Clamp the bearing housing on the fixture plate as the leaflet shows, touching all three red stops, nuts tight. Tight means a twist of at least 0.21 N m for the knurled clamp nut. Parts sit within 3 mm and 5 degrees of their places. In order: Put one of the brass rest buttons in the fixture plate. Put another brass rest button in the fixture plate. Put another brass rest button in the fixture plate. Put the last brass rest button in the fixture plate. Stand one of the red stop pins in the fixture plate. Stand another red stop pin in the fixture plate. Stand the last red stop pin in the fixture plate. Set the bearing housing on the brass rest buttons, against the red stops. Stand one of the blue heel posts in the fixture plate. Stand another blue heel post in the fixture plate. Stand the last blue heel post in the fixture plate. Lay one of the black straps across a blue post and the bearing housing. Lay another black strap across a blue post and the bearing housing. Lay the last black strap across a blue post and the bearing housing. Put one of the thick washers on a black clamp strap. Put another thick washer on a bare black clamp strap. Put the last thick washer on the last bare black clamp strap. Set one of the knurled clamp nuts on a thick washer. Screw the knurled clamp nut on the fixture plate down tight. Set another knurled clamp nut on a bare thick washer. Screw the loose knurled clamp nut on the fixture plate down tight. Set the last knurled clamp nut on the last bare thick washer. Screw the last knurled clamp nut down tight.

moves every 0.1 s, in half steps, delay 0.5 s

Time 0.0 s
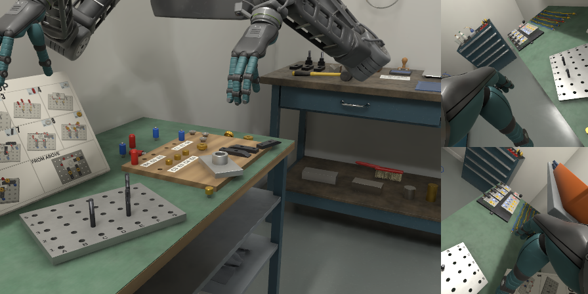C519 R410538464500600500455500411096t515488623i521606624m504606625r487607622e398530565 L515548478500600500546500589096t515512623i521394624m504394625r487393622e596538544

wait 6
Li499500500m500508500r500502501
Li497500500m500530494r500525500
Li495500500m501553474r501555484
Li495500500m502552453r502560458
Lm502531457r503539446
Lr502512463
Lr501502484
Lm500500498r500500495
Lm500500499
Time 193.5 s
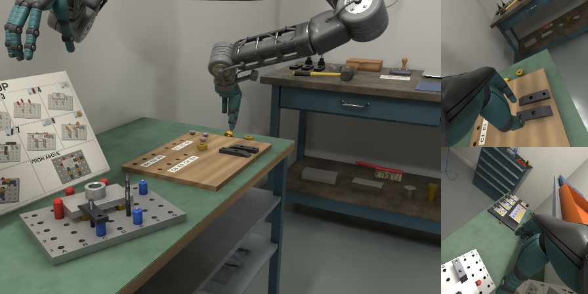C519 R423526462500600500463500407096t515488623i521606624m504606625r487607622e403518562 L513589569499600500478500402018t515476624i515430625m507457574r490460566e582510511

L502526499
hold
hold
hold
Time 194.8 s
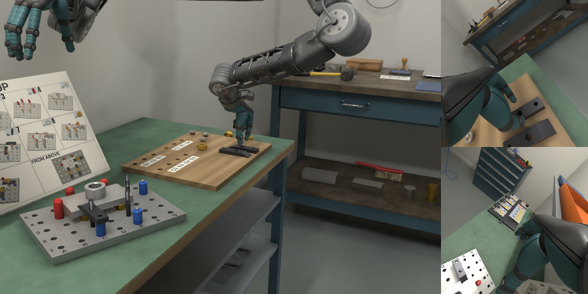C519 R424526462500600500463500407096t515488623i521606624m504606625r487607622e403518561 L521605580501600501452501412018t515476624i515430625m507457574r490460566e573520515

Lt502480495i503516495m500500497r500500497
Lt503469489i505525490
Lt504469487i505527488m500500497r500500497
L500498500t503470488i503528488m500500497r500500497
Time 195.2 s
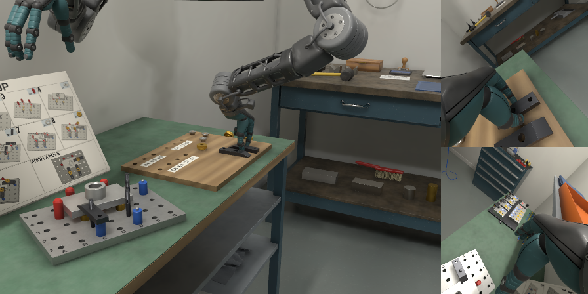C519 R424526462500600500463500407096t515488623i521606624m504606625r487607622e403518561 L522610580501600501452501412011t515472625i515434625m507457574r490460566e572522516

L497482497t504471488m500500497r500500497
L488466489500498500500m500500497r500500497
L471458465500488500500t505471488m500500497r500500497
L454460442500478500500
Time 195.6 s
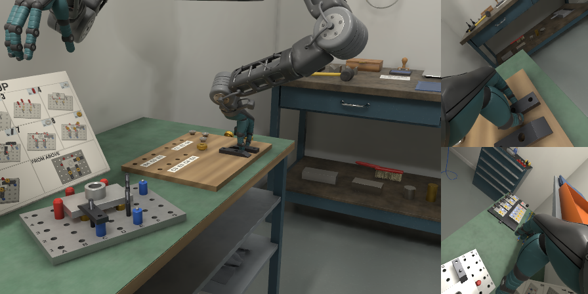C519 R423526462500600500463500407096t515488623i521606624m504606625r487607622e403518561 L521610580501600501452501412009t515470624i517436625m507457572r490460564e572522516

L440470424500470500500m500500497r500499497
L434482417500468500500
L429486414498468501500t505471488m500500497
L430486416499468502500m500499498r500499499e482486482
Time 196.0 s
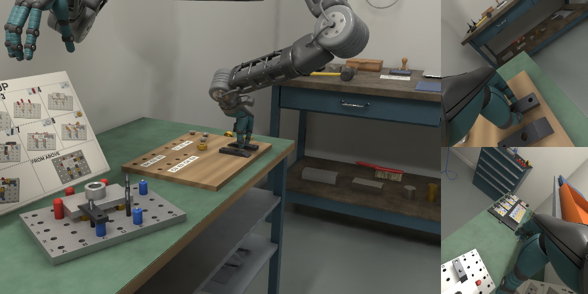C519 R424526462500600500463500407096t515488623i521606624m504606625r487607622e403518561 L521607579501600501452501412008t514469624i516436625m507456569r490460560e572521515

L431486414501468502500e480486483
L433486413500468500500
L431486414498468501500
L432486416498468501500
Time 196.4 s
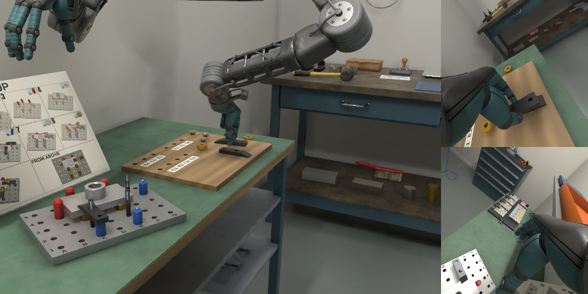C519 R424526462500600500463500407096t515488623i521606624m504606625r487607622e403518561 L510601565501600501470501405008t515469624i516436625m507456565r490459557e573516511

L433486413498468501500
L431484414498468501500
L431486414499468502500e463494488
L432486416501468502500e459492487
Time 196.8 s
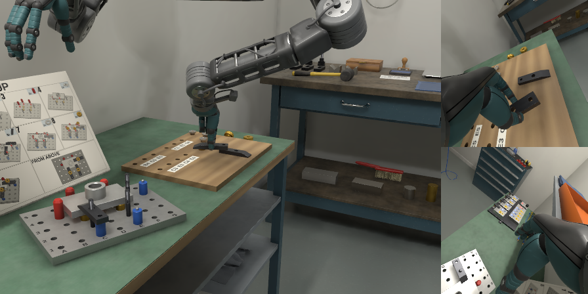C519 R424526462500600500463500407096t515488623i521606624m504606625r487607622e403518561 L495598547501600501493501400008t516469624i516436625m507455563r490458556e569514508

L434486415500468500500
L432484416498468501500
L432486416498468501500
L434486415498468501500
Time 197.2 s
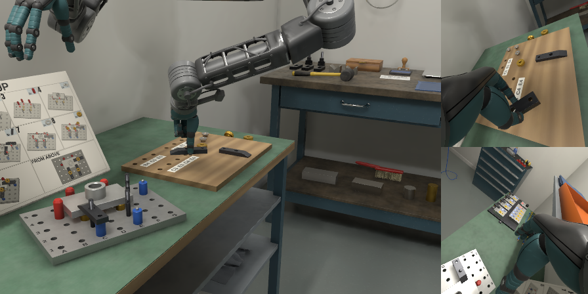C519 R424526462500600500463500407096t515488623i521606624m504606625r487607622e403518561 L481596529501600501516500401008t516469624i516436625m507455563r490458556e562513506

L437486418499470502500
L444492429499474502500e445490497
L463506450498482501500
L480518473498490501500
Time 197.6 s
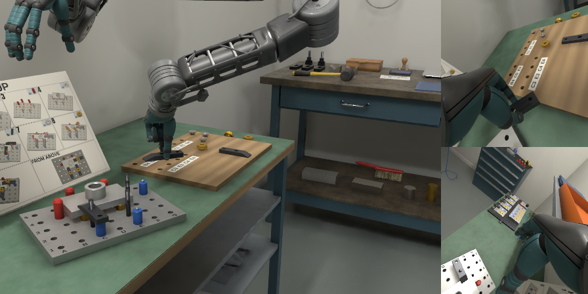C519 R424526462500600500463500407096t515488623i521606624m504606625r487607622e403518561 L466593512501600501538501408008t516469624i516436625m507455563r490458556e553513504

L493516490
L497506497500498500500
hold
L500498500
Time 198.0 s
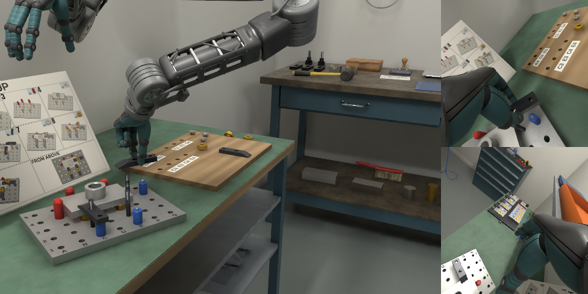C519 R424526462500600500463500407096t515488623i521606624m504606625r487607622e403518562 L453591495500600501557501418008t516469624i516436625m507455563r490458556e541512503

hold
L500500500503504497500
L498500499509508495500
hold
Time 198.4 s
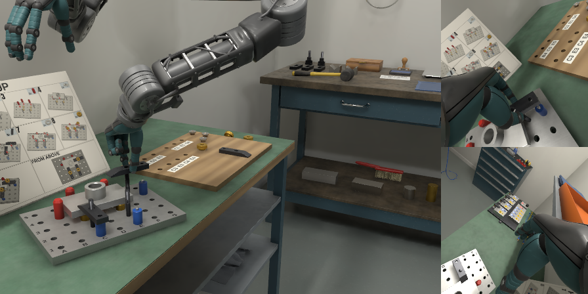C519 R424526462500600500463500407096t515488623i521606624m504606625r487607622e403518562 L450594491500600501561501421008t516469624i516436625m507455563r490458556e536512504

hold
hold
hold
L500498500503506495500
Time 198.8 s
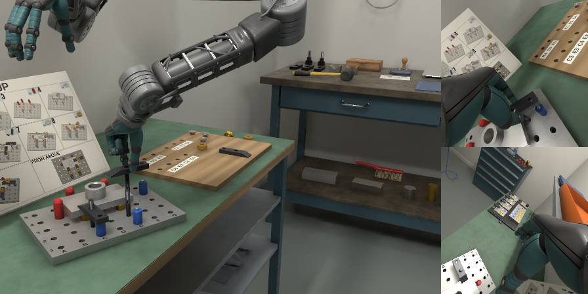C519 R424526462500600500463500407096t515488623i521606624m504606625r487607622e403518562 L450594491501600502560501420008t516469624i516436625m507455563r490458556e536512505

L502498499506510492500
L498498501504508493500
hold
hold
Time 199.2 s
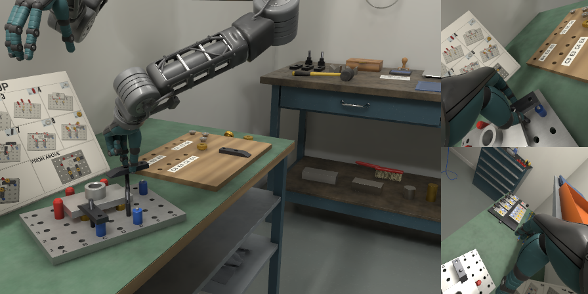C519 R424526462500600500463500407096t515488623i521606624m504606625r487607622e403518562 L450594491502600505558503419008t516469624i516436625m507455563r490458556e532512505

hold
L499500498501498502500
L502500499498494507500
L502504499495492512500
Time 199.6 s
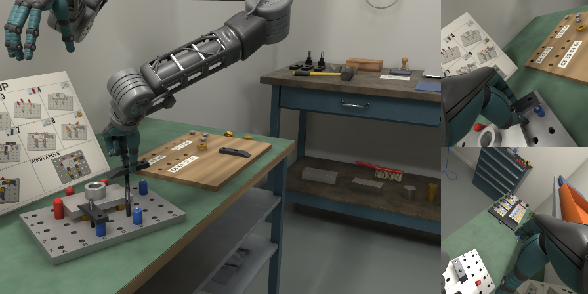C519 R423526462500600500463500407096t515488623i521606624m504606625r487607622e403518562 L450593491507600507554502416008t516469624i516436625m507455563r490458556e527511506

L504508499496494509500
L500510500
L498508501
L500508500
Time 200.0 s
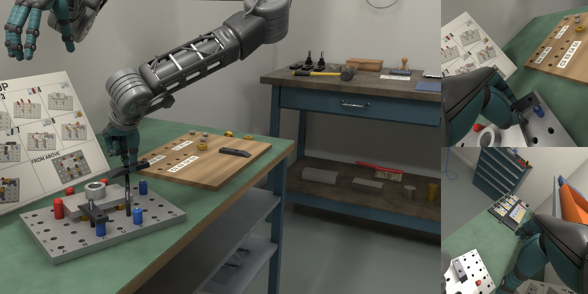C519 R423526462500600500463500407096t515488623i521606624m504606625r487607622e403518562 L450594491507600507555502416008t516469624i516436625m507455563r490458556e528511506

L500510500
L500510500
L500510500
L501508498
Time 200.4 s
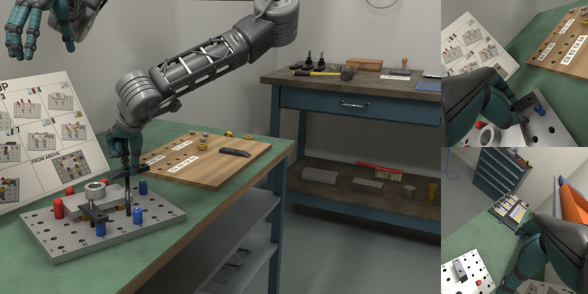C519 R424526462500600500463500407096t515488623i521606624m504606625r487607622e403518562 L450595491501600505558504419008t516469624i516436625m507455563r490458556e532513506

L500508500
L500510500
L500510500t505471488r500499500
L500510500
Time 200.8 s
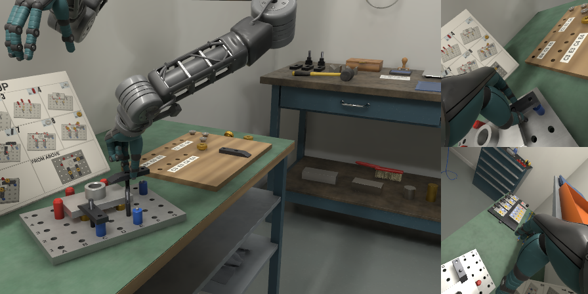C519 R423526462500600500463500407096t515488623i521606624m504606625r487607622e403518562 L450598491501600505558504419008t516469624i516436625m507455563r490458556e531514507

L500510500
L500510500
L500510500
L500508500
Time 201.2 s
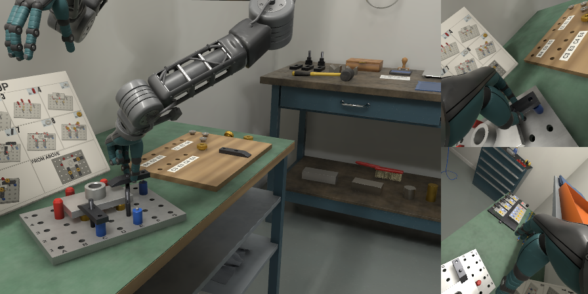C519 R424526462500600500463500407096t515488623i521606624m504606625r487607622e403518562 L450600491501600505558504419008t516469624i516436625m507455563r490458556e530515508

L500504500
hold
hold
Lt501485495i502515495
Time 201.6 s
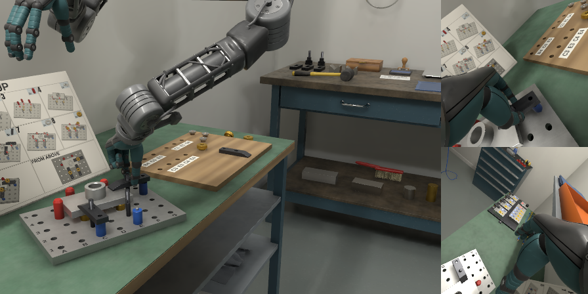C519 R424526462500600500463500407096t515488623i521606624m504606625r487607622e403518562 L450602491500600505558504419008t517469624i516436625m507455563r490457556e528515509

L500500500t499500500i500501500
Lt500502500i500498500
L500498500t500504500i500496500
Lt500507500i500494500m500501503r500501502
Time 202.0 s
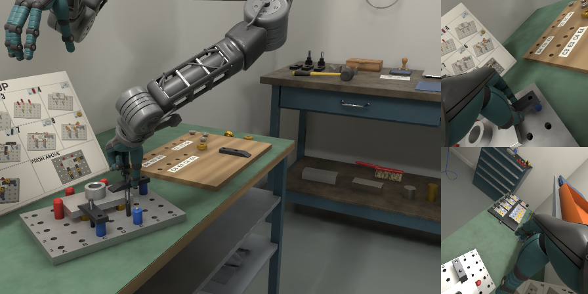C519 R424526462500600500463500407096t515488623i521606624m504606625r487607622e403518562 L450603491501600505558504418010t517470624i516435625m507455563r490457556e528516509

L501496502t499507500i500494500m500500506r500501505
L503484503t498504500i499498500m500501507r500501505
L509472510500502500500m500500506r500501506
L527468530498512501500i500501500m499500505r500501505e558490479
L545472556498522501500t499502500i500498500m499500502r500501504e571490478
L559484575500530500500m500500502e576496488
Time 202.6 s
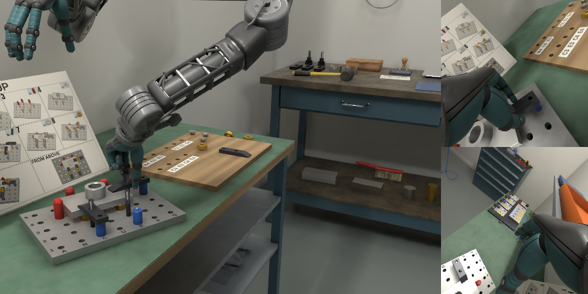C519 R424526462500600500463500407096t515488623i521606624m504606625r487607622e403518562 L450602491501600505558504419017t517475624i516430625m507456565r490458557e528516509

L564494584501534502500e567500495
L565500587501534502500
L567500587500534500500m500500501
L567500587500534500500
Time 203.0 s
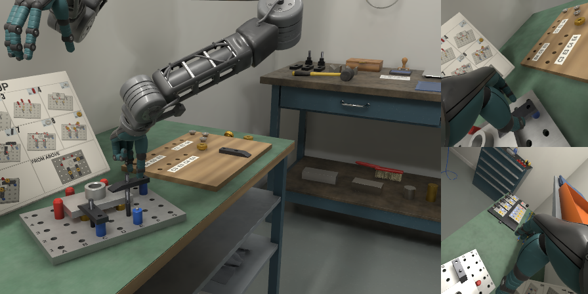C519 R423526462500600500463500407096t515488623i521606624m504606625r487607622e403518562 L454597496501600504553503415020t515478624i515428625m506456572r490459564e535514506

L567500587500534500500
L567500587500534500500e540494503
L567502587500534500500e536494502
L566500585500534500500e533496505
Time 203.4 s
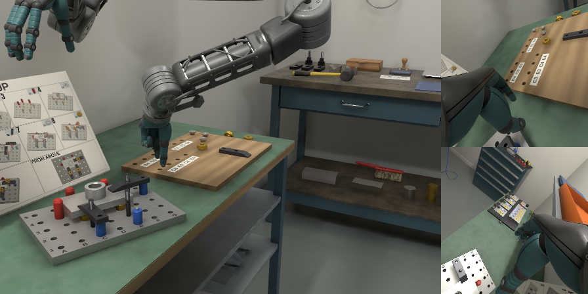C519 R424526462500600500463500407096t515488623i521606624m504606625r487607622e403518562 L467595513500600503532503405023t515480624i515426625m507457574r490459565e550514505

L567500587500534500500e529500508
L567500587500534500500
L566502585500534500500
L567500587500534500500
